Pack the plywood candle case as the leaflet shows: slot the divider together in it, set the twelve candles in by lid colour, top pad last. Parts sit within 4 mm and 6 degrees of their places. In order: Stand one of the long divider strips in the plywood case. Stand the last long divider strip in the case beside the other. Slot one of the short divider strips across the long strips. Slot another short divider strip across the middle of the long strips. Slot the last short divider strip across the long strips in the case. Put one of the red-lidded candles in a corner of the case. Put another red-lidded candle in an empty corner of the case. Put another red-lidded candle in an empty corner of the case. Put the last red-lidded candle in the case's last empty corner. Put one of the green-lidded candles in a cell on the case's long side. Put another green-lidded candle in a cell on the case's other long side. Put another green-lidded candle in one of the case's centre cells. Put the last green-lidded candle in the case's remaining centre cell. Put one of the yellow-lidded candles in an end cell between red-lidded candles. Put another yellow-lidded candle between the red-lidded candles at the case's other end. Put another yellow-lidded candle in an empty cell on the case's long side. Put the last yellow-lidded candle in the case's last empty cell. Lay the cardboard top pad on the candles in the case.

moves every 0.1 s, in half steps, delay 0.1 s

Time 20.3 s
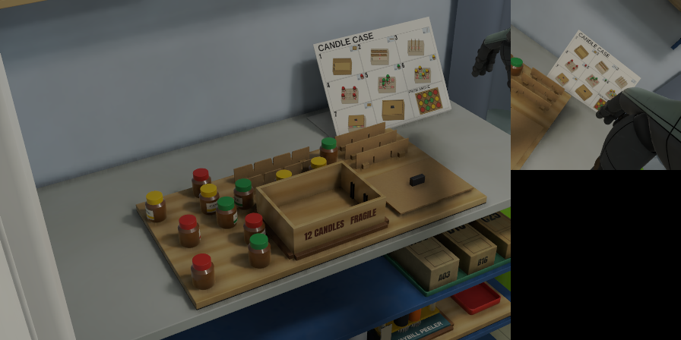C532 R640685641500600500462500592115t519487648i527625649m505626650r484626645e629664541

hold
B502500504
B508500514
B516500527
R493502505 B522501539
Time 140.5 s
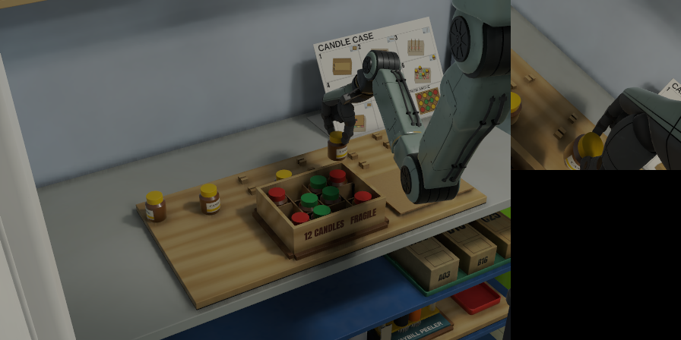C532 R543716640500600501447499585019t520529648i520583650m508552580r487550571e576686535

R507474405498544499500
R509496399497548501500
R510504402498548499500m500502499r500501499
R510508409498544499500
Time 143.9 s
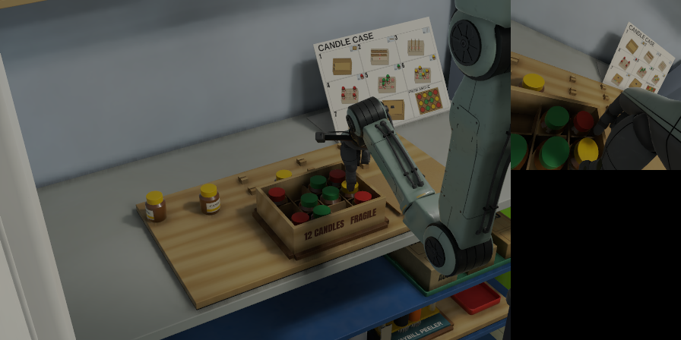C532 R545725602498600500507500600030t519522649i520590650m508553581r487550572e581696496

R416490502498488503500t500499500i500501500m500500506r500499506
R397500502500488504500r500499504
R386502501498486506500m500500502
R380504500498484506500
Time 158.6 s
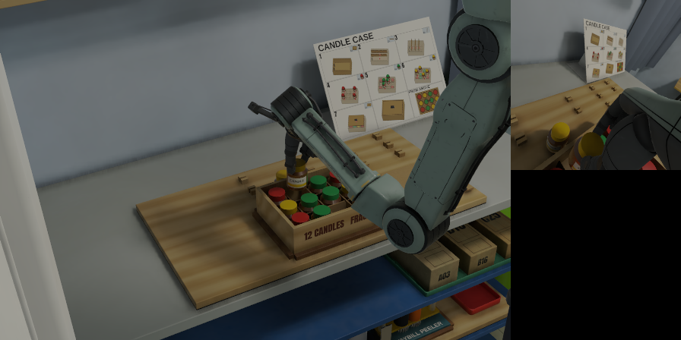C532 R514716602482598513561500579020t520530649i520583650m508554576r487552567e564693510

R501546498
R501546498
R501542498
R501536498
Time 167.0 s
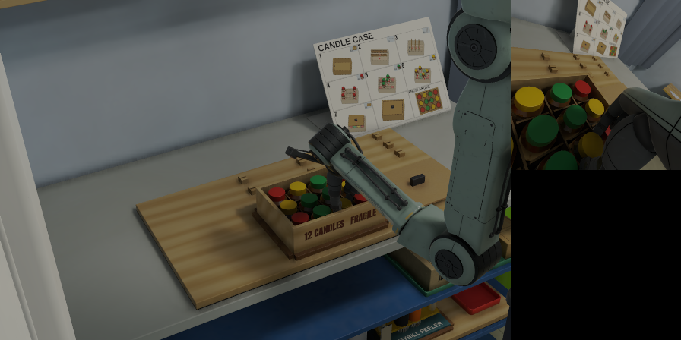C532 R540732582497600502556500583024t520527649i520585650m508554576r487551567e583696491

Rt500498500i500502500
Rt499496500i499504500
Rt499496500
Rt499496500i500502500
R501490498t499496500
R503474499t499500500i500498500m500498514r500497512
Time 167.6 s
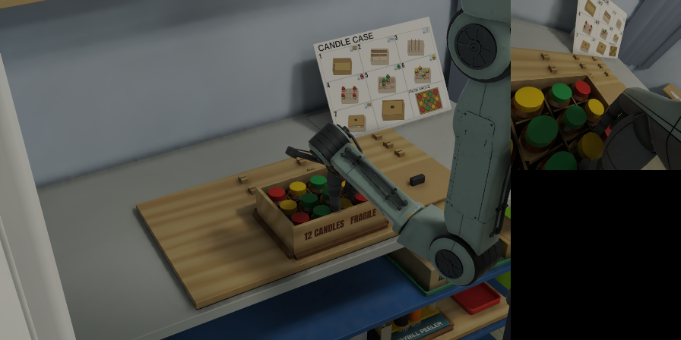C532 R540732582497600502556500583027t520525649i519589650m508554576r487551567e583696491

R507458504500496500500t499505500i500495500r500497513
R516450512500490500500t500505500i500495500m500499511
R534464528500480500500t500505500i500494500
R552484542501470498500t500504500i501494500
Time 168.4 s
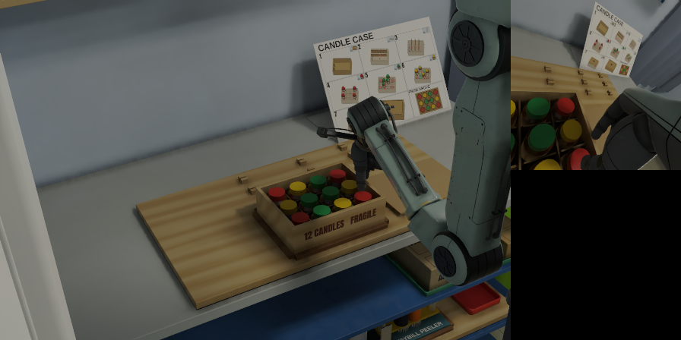C532 R555722593498600500530501595015t520531649i521580650m508552589r487548580e583696490

R566500553503462499500t500502499i500497499m499500500
R569500555503462499500t500500501i500502500m500500501
R572500555501462498500r500500501
R575500557501458498500
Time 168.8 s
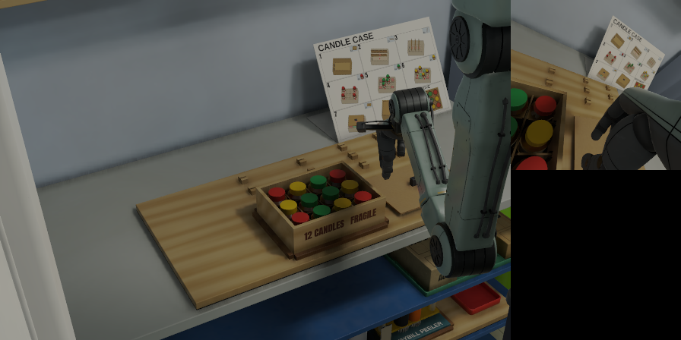C532 R569722605498600500501500600012t520533648i521577650m508552589r487548579e582696495

R576500560501456498500
R574504556501460498500
R565514550501464498500
R546536536501474498500
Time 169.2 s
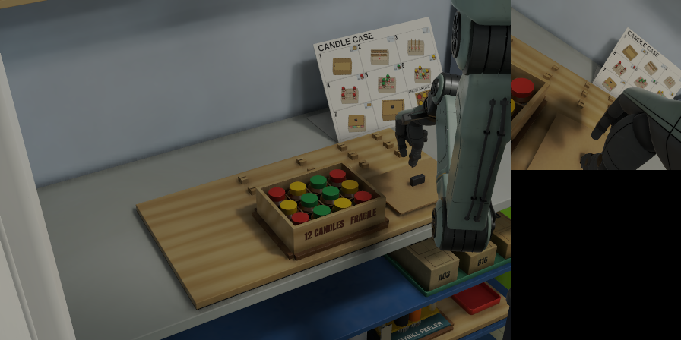C532 R585722617499600499470500595014t520533649i521579650m508552590r487548580e586694511

R529556521501484498500
R512554507
R502538501
R498520499
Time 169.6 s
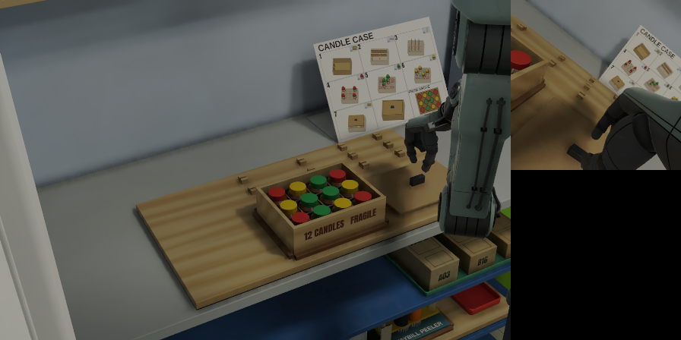C532 R593732623500600499456500590014t520533649i521579650m508552590r487548580e590693517

hold
hold
hold
R501508498t500503499i500498500
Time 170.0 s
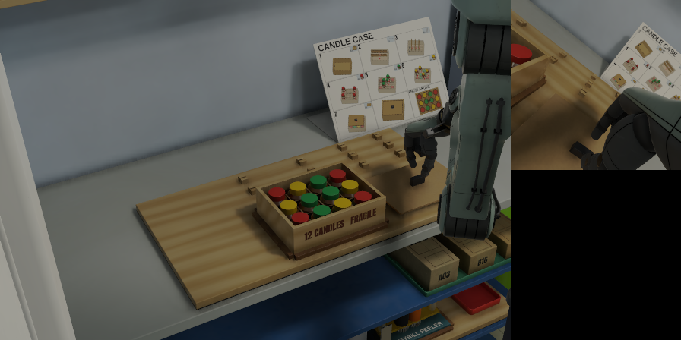C532 R593735623500600500457500590014t520533649i521579650m508552590r487548580e589693516

R501518498t500504499i500499500m500500499r500500499
R501526498t500508498i500495499m500500497r500500497
R500530500501500498500t500502500i500499500m499500500r500500499
R500526500t500502501i500497501m500500501r500500501
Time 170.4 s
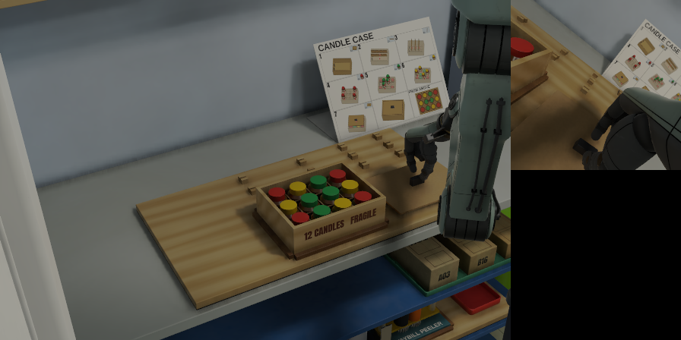C532 R593739623500600500457500590007t520538648i521576649m508552588r487548578e589693516

R500520500t500501501i500498501
R500512500t500503500i501496500
Rt500505500i501494500
Rt500505500i501494500
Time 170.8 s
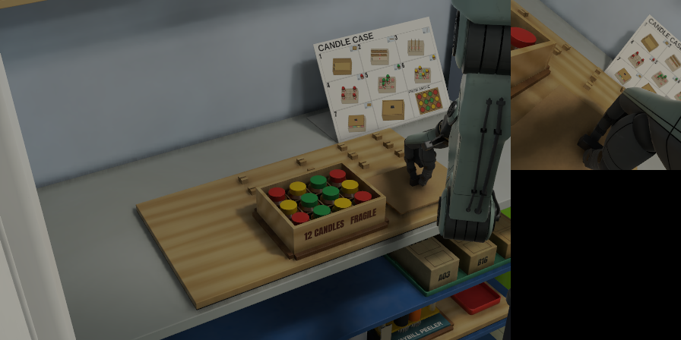C532 R593743623501600500457500590004t520540649i521573650m508552590r487548580e589693515

Ri500495500
Rt500503498i500496498m500500499r500500499
Rt500507497i501492497m500500497r500500497
Rt501511496i502489496m500499496r500500496
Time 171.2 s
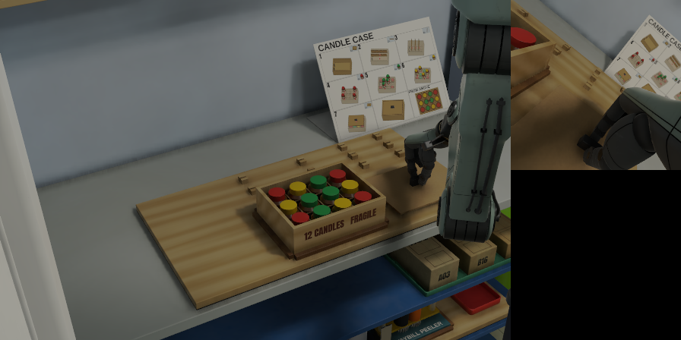C532 R593743623501600500457500590001t520541649i521571650m508552589r487548579e589693515

R500488500m500500496
R498470499t501511497m500500496r500500497
R498444499m500500496r500500497
R493424496m500500496r500500497
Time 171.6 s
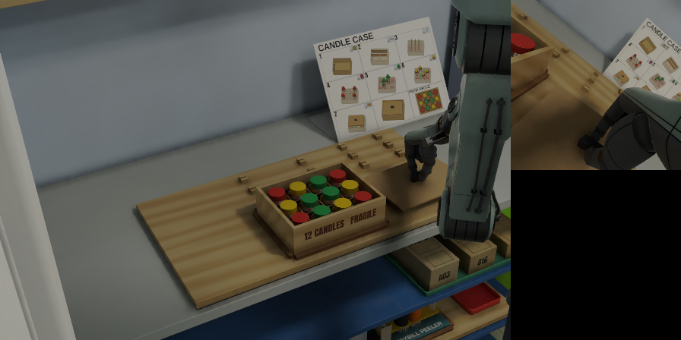C532 R593738623501600500457500590000t519542648i522570650m508552584r487549575e589693515

R476418490m500500496r500500497
R454426478m500500496r500501497
R425452465
R403476455m500501497r500501497
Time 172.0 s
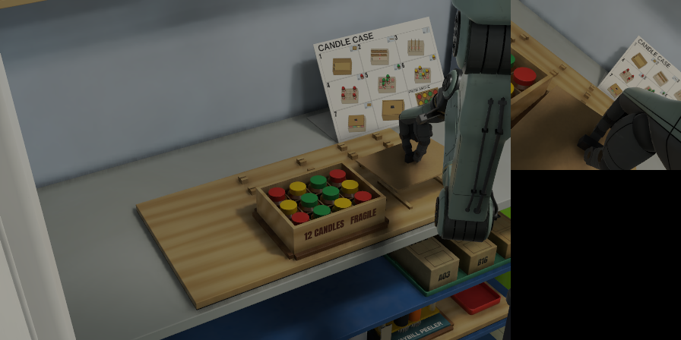C532 R586722620501600501457500590000t519542648i522570650m508552579r487549571e588693515

R392492451
R388500449
R388502449t502511497m500501498r500501498
R391502448
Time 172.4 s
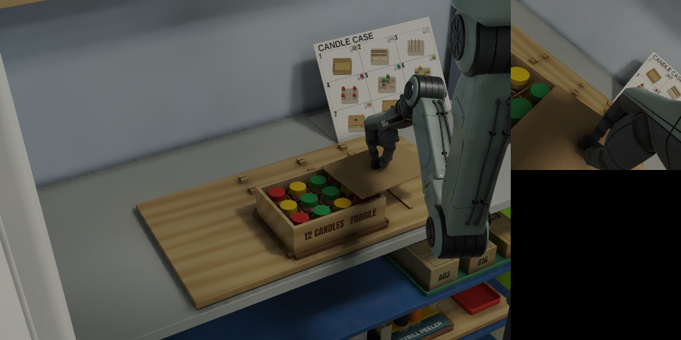C532 R562720609501600500457500590000t519542648i522570650m508553577r487550569e583695505

R391502448
R392502451501498503500
R403500455
R420500462
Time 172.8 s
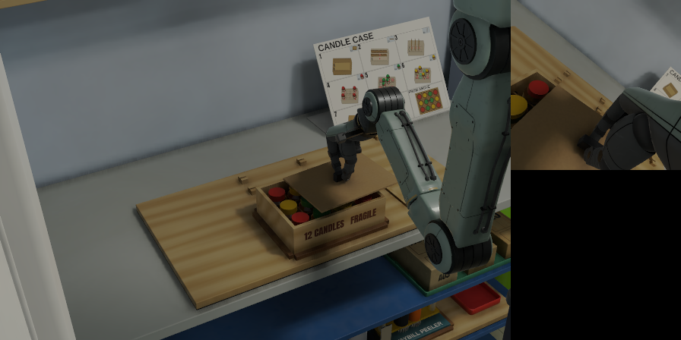C532 R538721598501600501457500590001t519543648i522570650m508554575r487551567e581696497

R443502474
R465502485
R485500493
R497498498
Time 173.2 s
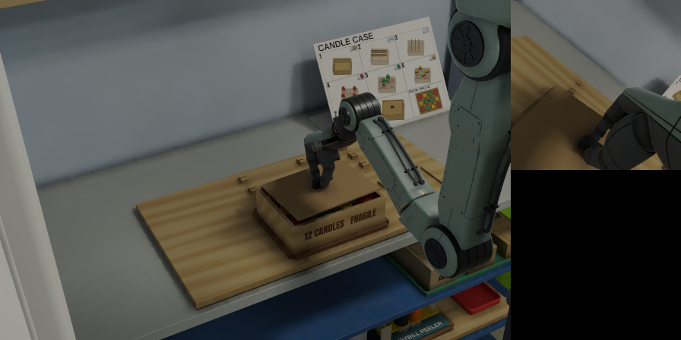C532 R527721592501600501456500590001t519543648i522570650m508554575r487551567e580696496

hold
hold
R502506504499504502500
R504510505501508503500
R503512502501508503500
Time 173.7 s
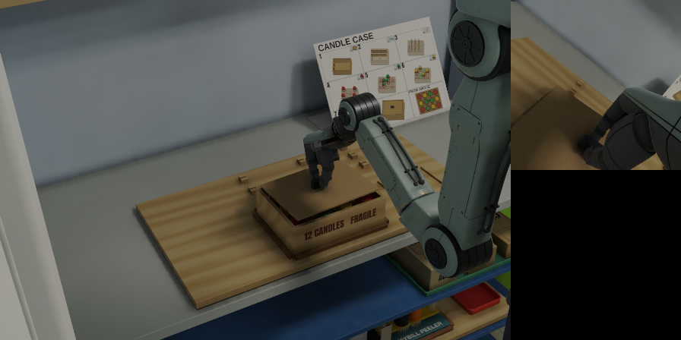C532 R527721592500600500457500590001t519543648i522570650m508554575r487551567e580696496

R500514500
R500516500
R500514500
R500508500
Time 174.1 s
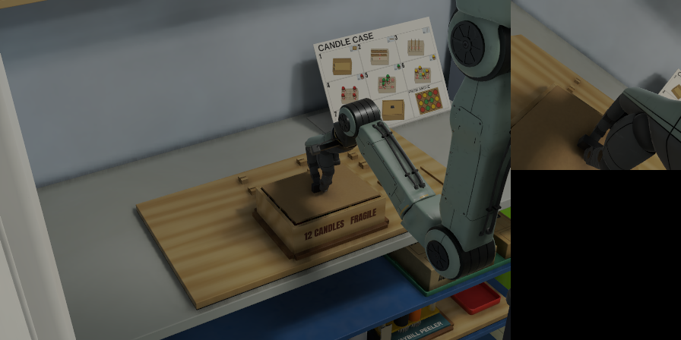C532 R527724593499600501461499592001t519543648i522570650m508554575r487551567e581696494

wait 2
R500500500t502508498i501492498r500501500
R500502500t500503499i500497499
Rt500499500i500501500r500499500
Rr500499500
Rt500499500i500501500
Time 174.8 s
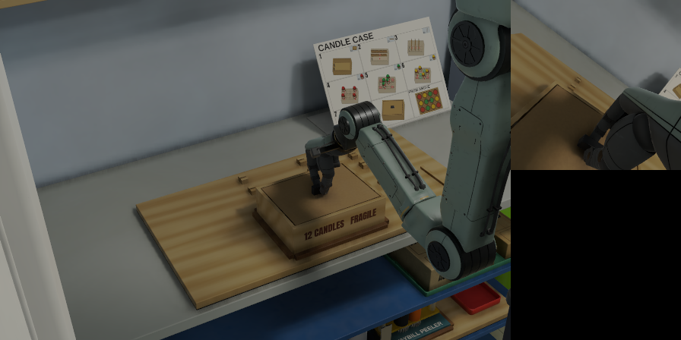C532 R527726593499600501461499592003t519541648i522572650m508554575r487550567e581696494

Rt500499500i500501500
Rt500497500i499503500
R500498500t500494500i499506500m500498503r500499504
R500486500i499505500m500499505r500499506
R502468501t500499500i500501500m500499510r500499506
R508450505t501498500i500501500r500499507
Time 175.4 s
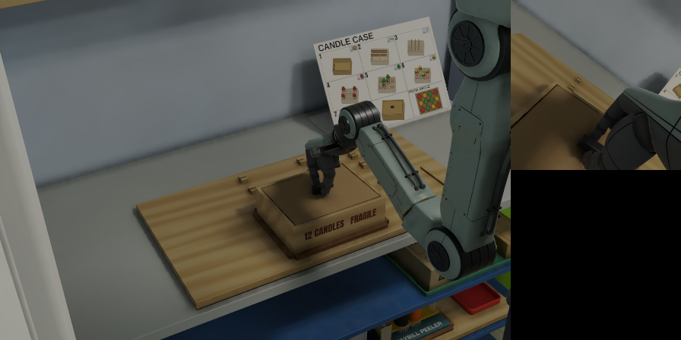C532 R527725593499600501461499592010t519536648i521577650m508553578r487549571e581696494

R520440513t500495500i499504499m500500504r500499506
R547448530501498498500t500491500i499508499m499500503r500499505
R572462543499496497500t500489500i499511500m499500503
R582472549498494499500t500490500i499510500m500500504
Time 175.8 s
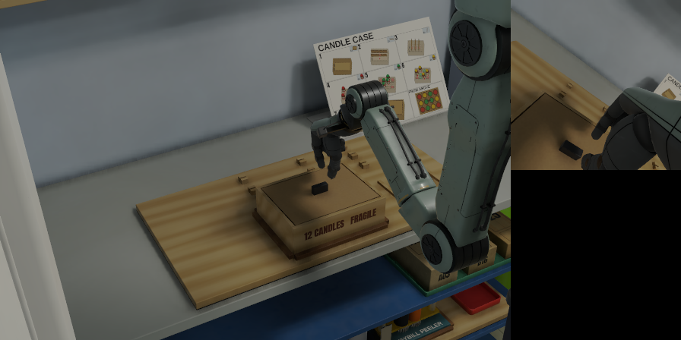C532 R533713596499600501460498592016t519531648i520581650m508553585r487548578e580696499

R577478546
R557484533499498497500t500497500
R534490521499498497500
R514496509
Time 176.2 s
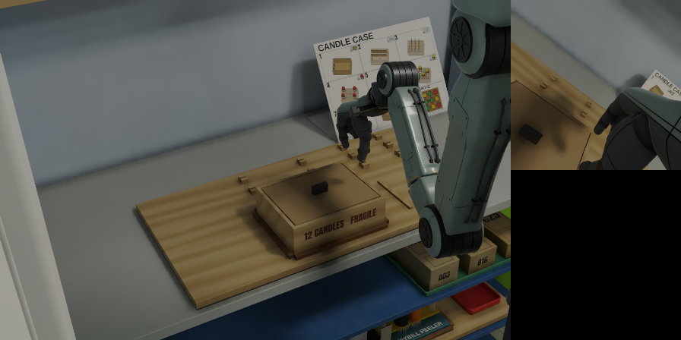C532 R549708606499600501457499590031t519522648i519591650m508553589r487548579e580695507

R503498502
hold
hold
hold
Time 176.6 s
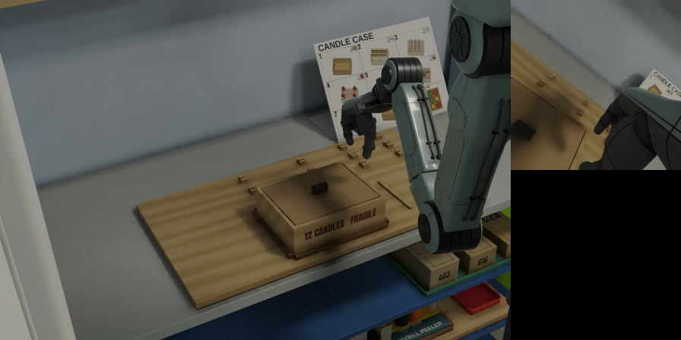C532 R551708607500600500456500590031t519522648i519591650m508553589r487548579e580695509

hold
hold
hold
hold
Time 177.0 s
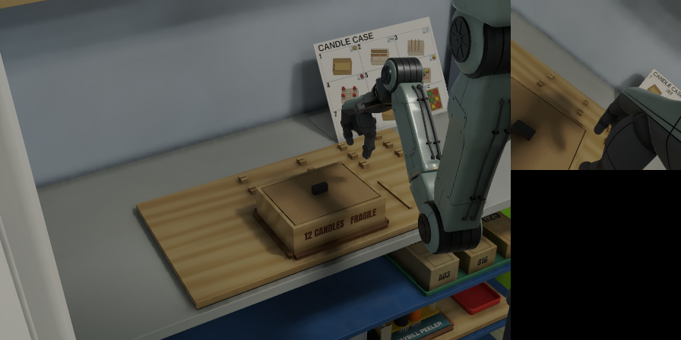C532 R551708607500600500457500590031t519522648i519591650m508553589r487548579e580695509

hold
hold
hold
hold
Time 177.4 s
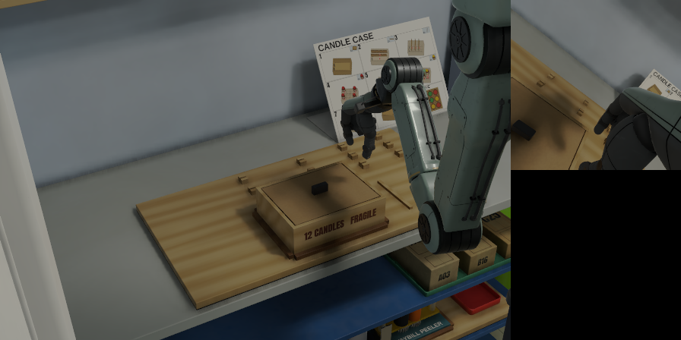C532 R551708607500600500457500590031t519522648i519591650m508553589r487548579e580695509

done
